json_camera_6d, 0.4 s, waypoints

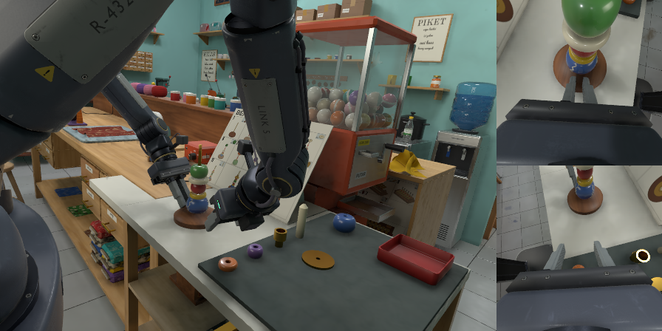R -47 113 610, -43 50 75, 85 -6 53, 56. L -170 98 824, 45 88 -16, -59 16 -79, 13. Base. Camera 355, 9 -96 -26
{"right": {"position": [-0.047, 0.113, 0.610], "rotation": [-0.308, -0.867, 0.392, 0.846, -0.061, 0.529], "gripper": 0.056}, "left": {"position": [-0.170, 0.098, 0.824], "rotation": [0.665, -0.456, -0.592, -0.593, 0.160, -0.789], "gripper": 0.013}, "base": [0.000, 0.000, 0.000]}

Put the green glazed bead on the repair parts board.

{"right": {"position": [-0.099, 0.012, 0.731], "rotation": [-0.305, -0.869, 0.390, 0.848, -0.061, 0.527], "gripper": 0.062}, "left": {"position": [-0.171, 0.106, 0.826], "rotation": [0.669, -0.450, -0.592, -0.592, 0.159, -0.790], "gripper": 0.013}, "base": [0.000, 0.000, 0.000]}
